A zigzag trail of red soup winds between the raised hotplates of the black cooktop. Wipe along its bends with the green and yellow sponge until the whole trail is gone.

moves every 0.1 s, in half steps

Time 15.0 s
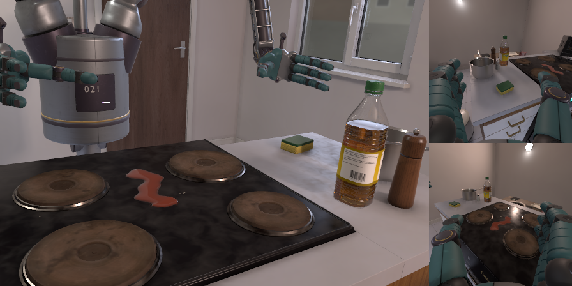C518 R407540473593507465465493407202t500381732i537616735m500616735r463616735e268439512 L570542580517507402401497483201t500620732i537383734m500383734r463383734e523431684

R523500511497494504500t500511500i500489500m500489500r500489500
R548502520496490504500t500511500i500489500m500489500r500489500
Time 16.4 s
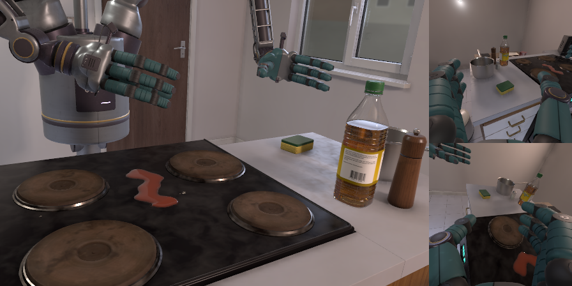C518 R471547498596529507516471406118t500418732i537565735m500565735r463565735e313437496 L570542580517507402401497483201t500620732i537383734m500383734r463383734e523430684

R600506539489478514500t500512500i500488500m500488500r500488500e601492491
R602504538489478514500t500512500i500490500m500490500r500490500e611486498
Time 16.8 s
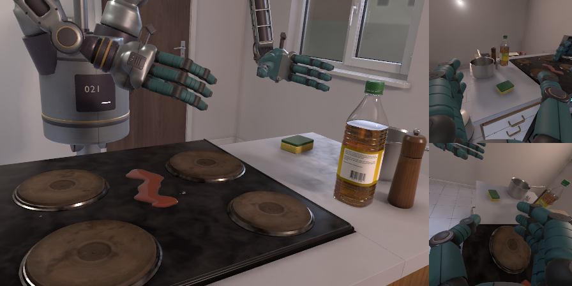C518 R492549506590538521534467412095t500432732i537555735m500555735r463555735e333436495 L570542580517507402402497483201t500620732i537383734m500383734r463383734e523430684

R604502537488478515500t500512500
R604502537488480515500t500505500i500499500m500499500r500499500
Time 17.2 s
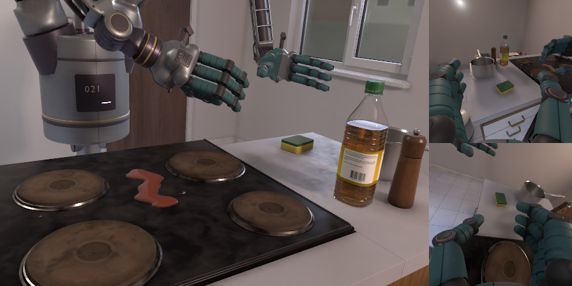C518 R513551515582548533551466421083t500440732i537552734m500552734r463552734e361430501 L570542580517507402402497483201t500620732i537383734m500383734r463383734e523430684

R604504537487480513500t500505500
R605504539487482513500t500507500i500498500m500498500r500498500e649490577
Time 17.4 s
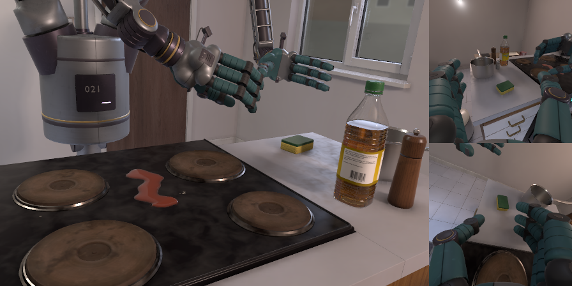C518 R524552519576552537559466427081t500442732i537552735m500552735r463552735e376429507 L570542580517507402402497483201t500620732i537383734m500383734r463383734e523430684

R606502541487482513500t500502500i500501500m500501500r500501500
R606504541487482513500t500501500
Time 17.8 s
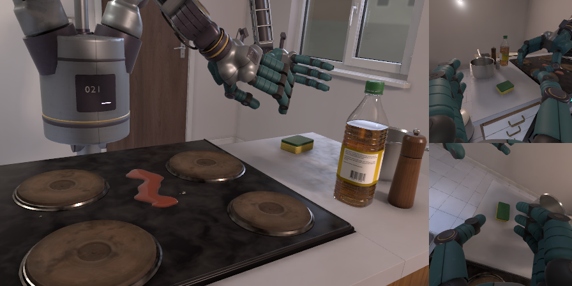C518 R545554527565562545573468440080t500445732i537552734m500552734r463552734e403432523 L570542580517507402402497483201t500620732i537383734m500383734r463383734e522430684

R605518539489484510500
R596532539490488507500
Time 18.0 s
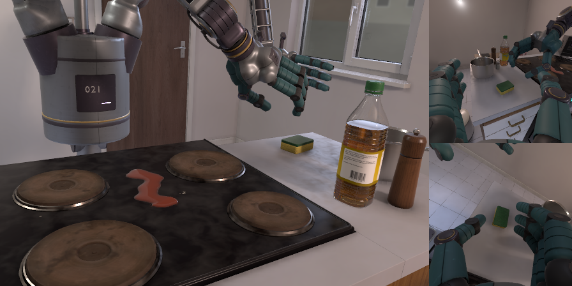C518 R556557531558566547579470446080t500445732i537553734m500553734r463553734e415439531 L570542580517507402402497483201t500620732i537383734m500383734r463383734e522430684

R583548539491492505500
R559558533493496499500
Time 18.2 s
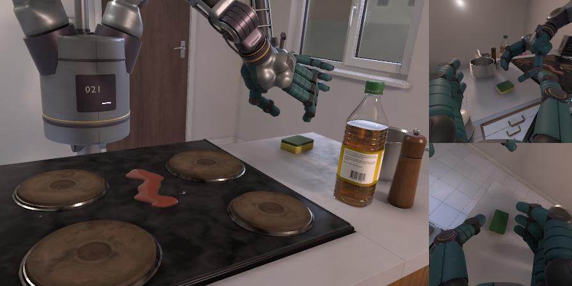C518 R563562535554569548582471450080t500445732i537553734m500553734r463553734e424449537 L570542580517507402402497483201t500620732i537383734m500383734r463383734e522430684

R539560525496500497500
R521554514
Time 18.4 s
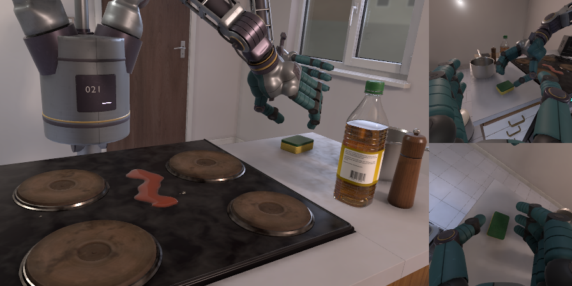C518 R567569538553570548582471451080t500445732i537553734m500553734r463553734e429458540 L570542580517507402402497483201t500620732i537383734m500383734r463383734e522430684

R511540508
R504522503
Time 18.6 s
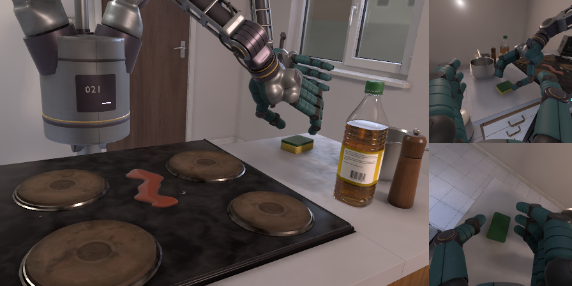C518 R569573538554569548582470451080t500445732i537553734m500553734r463553734e430462541 L570542580517507402401497483201t500620732i537383734m500383734r463383734e522430684

R498508501498502496500
hold
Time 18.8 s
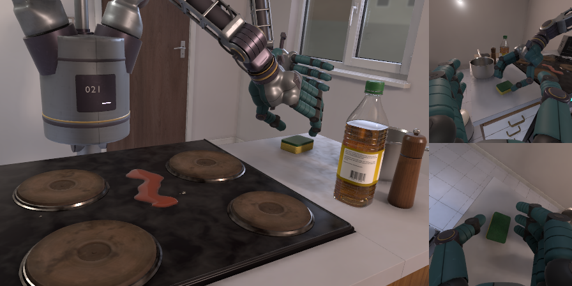C518 R569573539555569547581469451080t500445732i537553734m500553734r463553734e430463541 L570542580517507402401497483201t500620732i537383734m500383734r463383734e522430684

hold
hold
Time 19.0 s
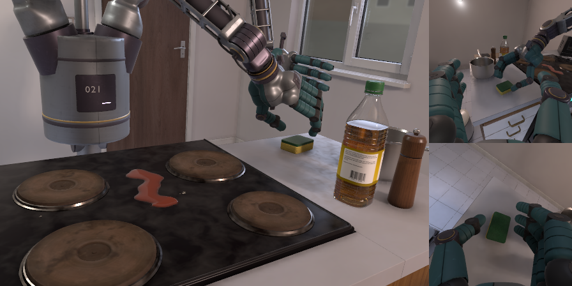C518 R569573538555569547581469450080t500445732i537553734m500553734r463553734e430462541 L570542580516507402401497483201t500620732i537383734m500383734r463383734e522430684

hold
hold
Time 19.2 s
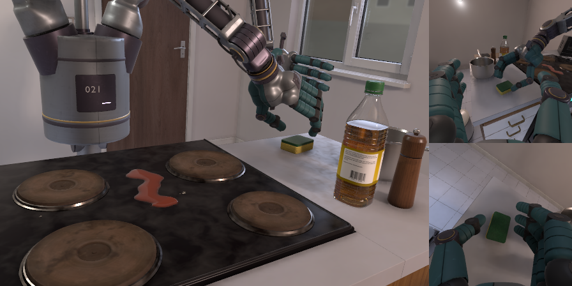C518 R569573538555569547581469450080t500445732i537553734m500553734r463553734e430462541 L570542580516507402401497483201t500620732i537383734m500383734r463383734e522430684

R493492499
R491490500
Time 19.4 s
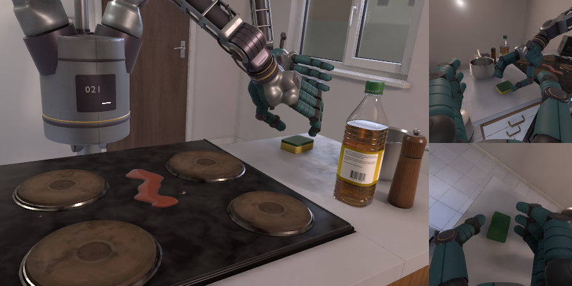C518 R568573538555569547581469450080t500445732i537553734m500553734r463553734e430462541 L570542580516507402401497483201t500620732i537383734m500383734r463383734e522430684

hold
hold
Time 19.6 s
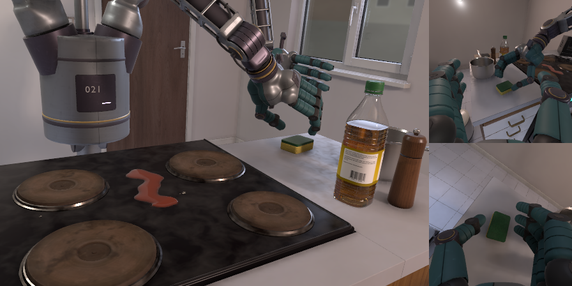C518 R568573538555569547581469450080t500445732i537553734m500553734r463553734e429461540 L570542580516507402401497483201t500620732i537383734m500383734r463383734e522430684

hold
R496498502
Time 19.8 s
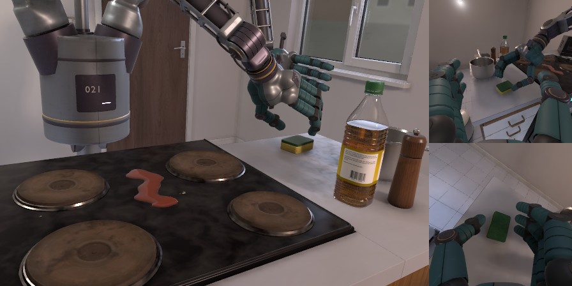C518 R568573538555569547581469450080t500445732i537553734m500553734r463553734e429461540 L570542580516507402401497483201t500620732i537383734m500383734r463383734e522430684

hold
R497500499
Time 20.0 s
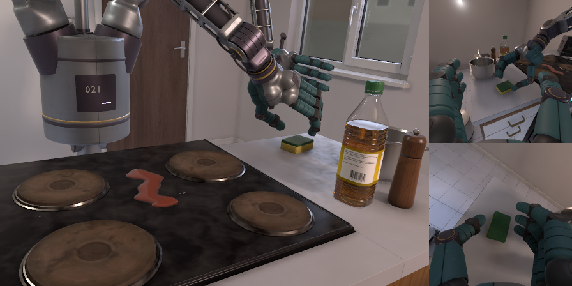C518 R568573538555569547581469450080t500445732i537553734m500553734r463553734e429461540 L570542580516507402401497483201t500620732i537383734m500383734r463383734e522430684

R499504498
R499506498502500499500
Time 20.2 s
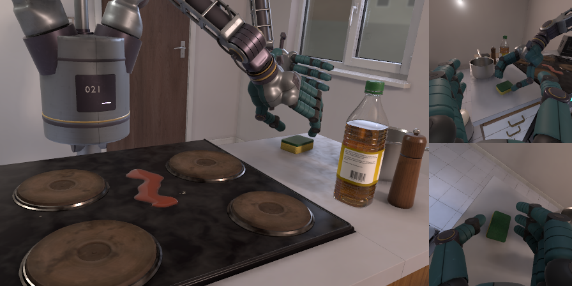C518 R568574538555569547581469450080t500445732i537553734m500553734r463553734e430463541 L570542580517507402401497483201t500620732i537383734m500383734r463383734e522430684

R502506499
R501506497
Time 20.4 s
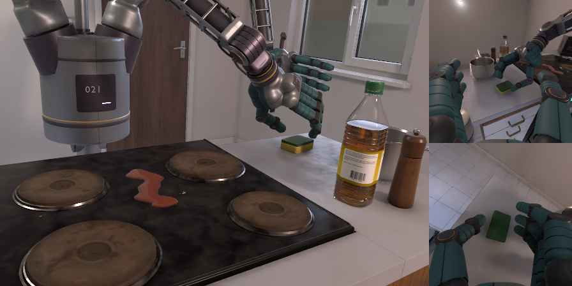C518 R569575538555569547581469450080t500445732i537553734m500553734r463553734e430465540 L570542580517507402401497483201t500620732i537383734m500383734r463383734e522430684

R502506499
R500506500
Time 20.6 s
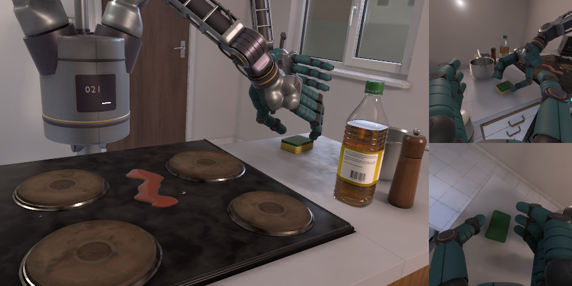C518 R569576537555569547581469450080t500445732i537553734m500553734r463553734e430467541 L570542580517507402401497483201t500620732i537383734m500383734r463383734e522430684

R500506500
R497506499
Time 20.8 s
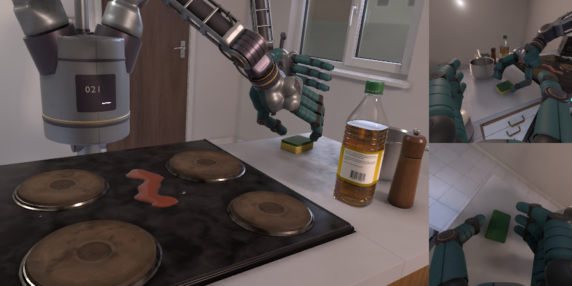C518 R570577537555569547581469450080t500445732i537553734m500553734r463553734e430468541 L570542580517507402401497483201t500620732i537383734m500383734r463383734e522430684

R497508499
R498508501
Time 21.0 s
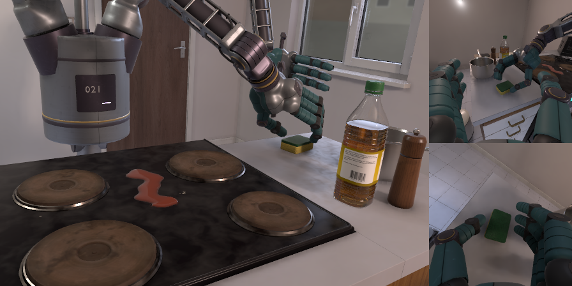C518 R570578537555569547581469450080t500445732i537553734m500553734r463553734e430469541 L570542580517507402401497483201t500620732i537383734m500383734r463383734e522430684

R498508501
R496506502
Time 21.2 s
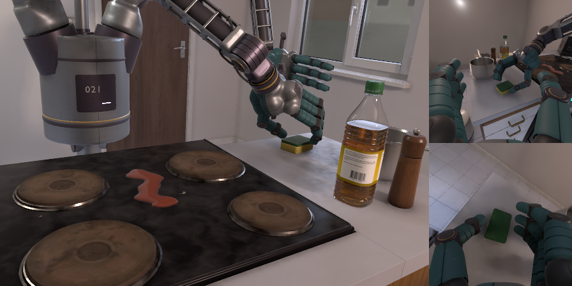C518 R570580537555569547581469450080t500445732i537553734m500553734r463553734e431471541 L570542580517507402401497483201t500620732i537383734m500383734r463383734e522430684

R496506502
R495506503
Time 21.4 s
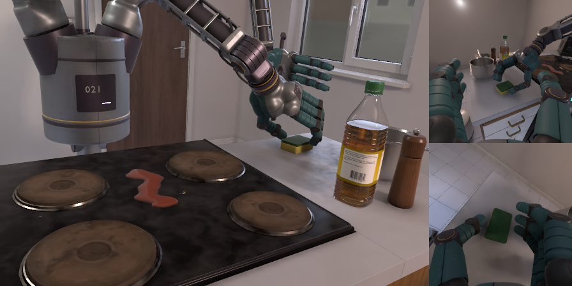C518 R570581537555569547581469450080t500445732i537553734m500553734r463553734e431472541 L570542580516507402401497483201t500620732i537383734m500383734r463383734e522430684

R496508502
R496508502
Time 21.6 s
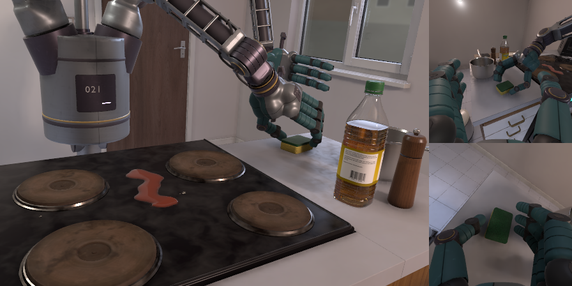C518 R570582537555569547581469450080t500445732i537553734m500553734r463553734e431473541 L570542580516507402401497483201t500620732i537383734m500383734r463383734e522430684

R496508502
R496506500
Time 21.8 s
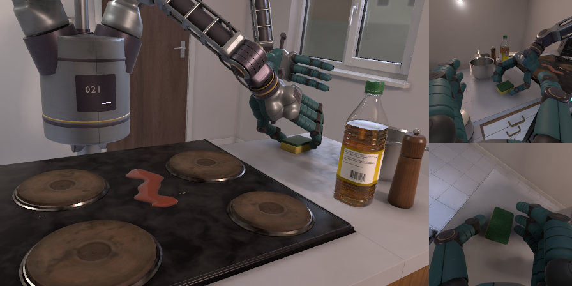C518 R570583537555569547581469450080t500445732i537553734m500553734r463553734e431474541 L570542580517507402401497483201t500620732i537383734m500383734r463383734e522430684

R496506500
R495494503
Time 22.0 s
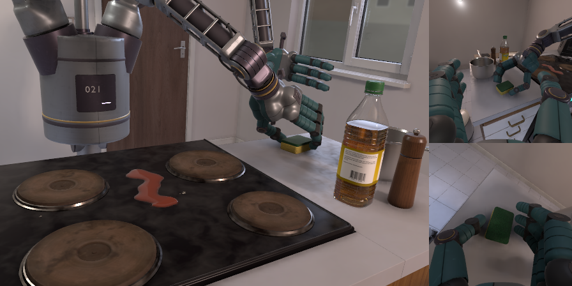C518 R570583537555568548581469450079t500445732i537553734m500553734r463553734e431475541 L570542580516507402401497483201t500620732i537383734m500383734r463383734e522430684

hold
R496494502
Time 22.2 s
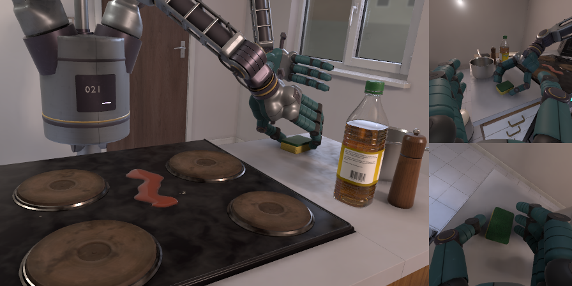C518 R570583537555569547581469450079t500445732i537553734m500553734r463553734e431474541 L570542580516507402401497483201t500620732i537383734m500383734r463383734e522430684

hold
hold
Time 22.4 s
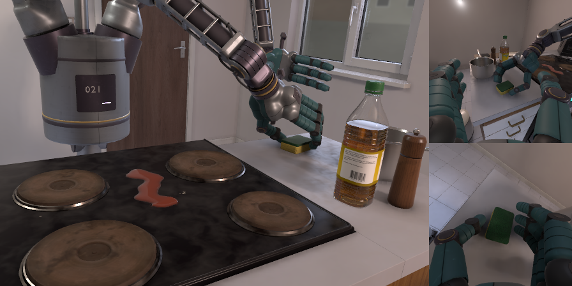C518 R570583537555569547581469450079t500445732i537553734m500553734r463553734e431474541 L570542580516507402401497483201t500620732i537383734m500383734r463383734e522430684

hold
hold
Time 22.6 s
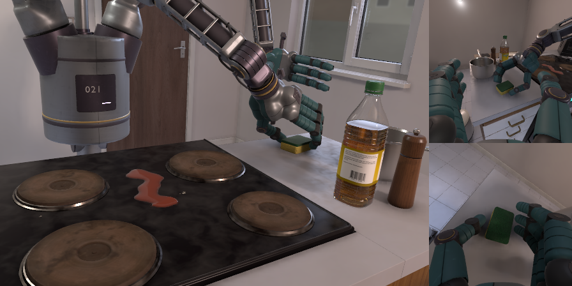C518 R570583537555569547581469450079t500445732i537553734m500553734r463553734e431474541 L570542580516507402401497483201t500620732i537383734m500383734r463383734e522430684

R496492500500502500500t500506500i500494500m500494500r500494500
R497490499t500511500i500488500m500488500r500488500
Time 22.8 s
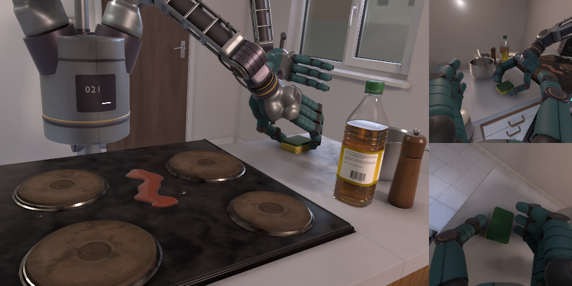C518 R570583537556569547581469449075t500447732i537550734m500550734r463550734e431474541 L570542580516507402401497483201t500620732i537383734m500383734r463383734e522430684

R497488499t500512500i500488500m500488500r500488500
R496492500t500512500i500488500m500488500r500488500
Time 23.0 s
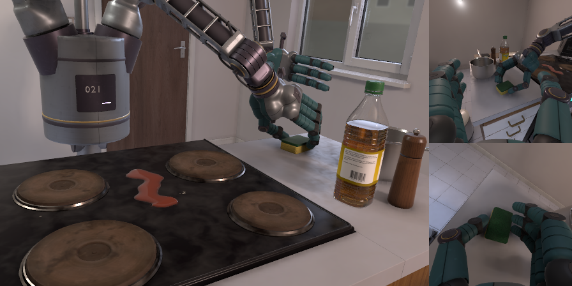C518 R570582537556569547581469449058t500455732i537541734m500541734r463541734e431473541 L570542580516507402401497483201t500620732i537383734m500383734r463383734e522430684

R494494501496498497500t500512500i500488500m500488500r500488500
R494494501496496496500t500512500i500488500m500488500r500488500
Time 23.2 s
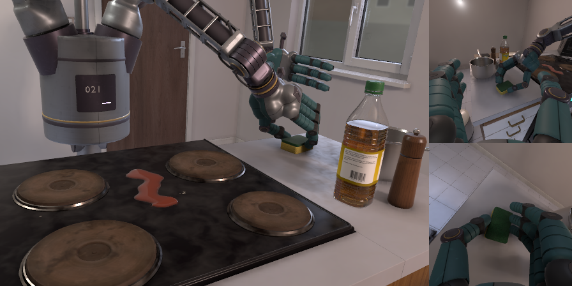C518 R570582537556569546581468450045t500461732i537534735m500534735r463536735e431473541 L570542580516507402401497483201t500620732i537383734m500383734r463383734e522430684

R494494501496494496500t500502500i500499500m500499500r500498500
R495496503496494496500t500508498i500497499m500497499r500495499
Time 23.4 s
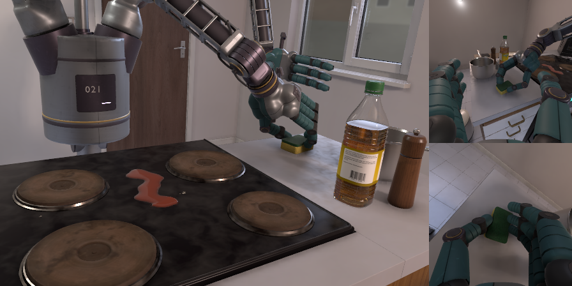C518 R570582537556569547581466453041t500463732i537532735m500532735r463535735e430472540 L570542580516507402401497483201t500620732i537383734m500383734r463383734e522430684

R495496503493492495500t500513496i500495498m500495498r500492497
R495496503492492493500t500514496i500493498m500493498r500490497
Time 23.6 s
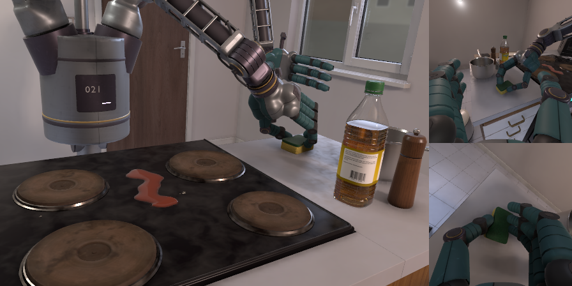C518 R570582537556569546582463456032t500468730i537529733m500529733r463533734e430472540 L570542580516507402401497483201t500620732i537383734m500383734r463383734e522430684

R495494503493494495500
R495494503496494496500t500508498i500497500m500497500r500492499
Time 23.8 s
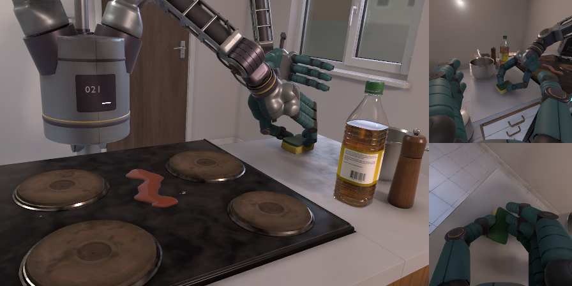C518 R570582537556569546582461458025t500473729i537526733m500526733r463531734e430471540 L570542580516507402401497483201t500620732i537383734m500383734r463383734e522430684

R495480503i500498500m500498500
R496464500i500498500m500498500r500493499
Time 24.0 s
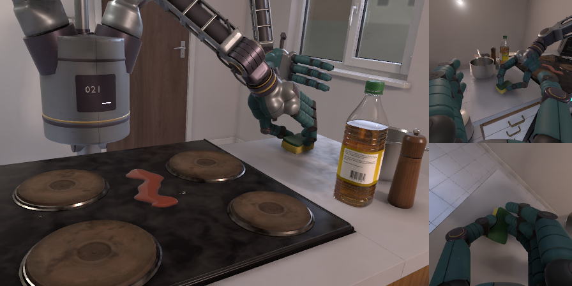C518 R570581537556569546582460460022t500474729i537525733m500525733r463530735e430470540 L570542580516507402401497483201t500620732i537383734m500383734r463383734e522430684

R493438499t500505499i500498500m500498500r500493498
R485426497500502500500t500503500
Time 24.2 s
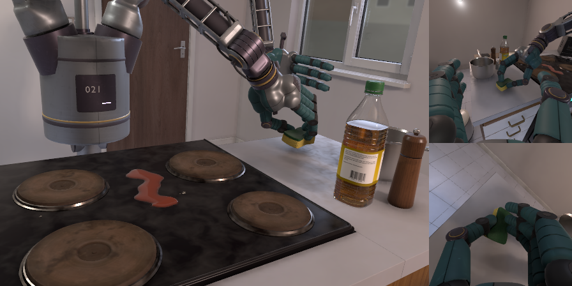C518 R569575537557568546582459459020t500475729i537524733m500524733r463529734e429466539 L570542580516507402401497483201t500620732i537383734m500383734r463383734e522430684

R466424486500510500500t500501500i500500501m500500501r500495499
R444434477500516500500t500499501i500501501m500501501
